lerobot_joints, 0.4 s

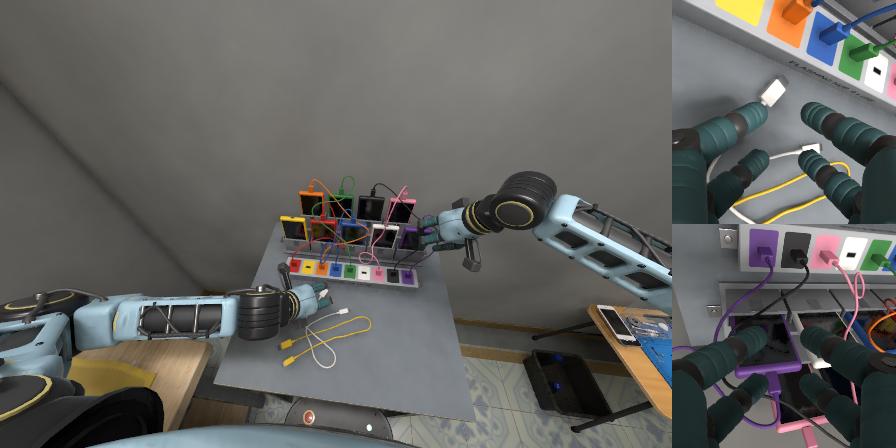R joints 67 62 -67 120 75 -72 -41, 486 -170 199, 33 28 -90, -17 96 24, 21, tips 19 -18 131, 19 18 131, -19 19 131, -19 -19 131. L joints 37 56 -80 139 14 -67 -160, 365 90 69, 52 -29 -81, 25 -85 46, 20, tips 19 18 131, 19 -18 131, -19 -18 131, -19 18 131. Torso joints 744. Base. Camera 131 11 623, 66 8 -75, 13 -99 0
{"right_j1.pos": 67.0, "right_j2.pos": 61.8, "right_j3.pos": -67.2, "right_j4.pos": 119.7, "right_j5.pos": 74.9, "right_j6.pos": -72.1, "right_j7.pos": -41.1, "right_grip.pos": 18, "right_thumb_x.pos": 18.6, "right_thumb_y.pos": -18.5, "right_thumb_z.pos": 131.3, "right_index_x.pos": 18.6, "right_index_y.pos": 18.3, "right_index_z.pos": 131.1, "right_middle_x.pos": -18.6, "right_middle_y.pos": 18.8, "right_middle_z.pos": 131.1, "right_ring_x.pos": -18.6, "right_ring_y.pos": -18.9, "right_ring_z.pos": 131.3, "left_j1.pos": 36.6, "left_j2.pos": 56.3, "left_j3.pos": -79.8, "left_j4.pos": 139.1, "left_j5.pos": 14.4, "left_j6.pos": -67.2, "left_j7.pos": -160.4, "left_grip.pos": 18, "left_thumb_x.pos": 19.0, "left_thumb_y.pos": 18.1, "left_thumb_z.pos": 130.5, "left_index_x.pos": 18.6, "left_index_y.pos": -18.3, "left_index_z.pos": 130.9, "left_middle_x.pos": -18.6, "left_middle_y.pos": -18.1, "left_middle_z.pos": 131.0, "left_ring_x.pos": -18.6, "left_ring_y.pos": 18.2, "left_ring_z.pos": 131.0, "t1.pos": 744.5, "forward.pos": 0.0, "left.pos": 0.0, "turn_left.pos": 0.0}

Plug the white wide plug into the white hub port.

{"right_j1.pos": 43.7, "right_j2.pos": 86.4, "right_j3.pos": -62.9, "right_j4.pos": 106.6, "right_j5.pos": 141.3, "right_j6.pos": -50.7, "right_j7.pos": -121.4, "right_grip.pos": 18, "right_thumb_x.pos": 18.6, "right_thumb_y.pos": -18.5, "right_thumb_z.pos": 131.2, "right_index_x.pos": 18.6, "right_index_y.pos": 18.3, "right_index_z.pos": 131.1, "right_middle_x.pos": -18.6, "right_middle_y.pos": 18.7, "right_middle_z.pos": 131.3, "right_ring_x.pos": -18.6, "right_ring_y.pos": -19.0, "right_ring_z.pos": 131.5, "left_j1.pos": 34.4, "left_j2.pos": 61.3, "left_j3.pos": -89.8, "left_j4.pos": 133.2, "left_j5.pos": -23.3, "left_j6.pos": -48.5, "left_j7.pos": -169.4, "left_grip.pos": 18, "left_thumb_x.pos": 18.5, "left_thumb_y.pos": 17.6, "left_thumb_z.pos": 130.9, "left_index_x.pos": 18.6, "left_index_y.pos": -18.6, "left_index_z.pos": 130.8, "left_middle_x.pos": -18.6, "left_middle_y.pos": -18.2, "left_middle_z.pos": 131.0, "left_ring_x.pos": -18.6, "left_ring_y.pos": 18.5, "left_ring_z.pos": 130.9, "t1.pos": 745.2, "forward.pos": 0.0, "left.pos": 0.0, "turn_left.pos": 0.0}
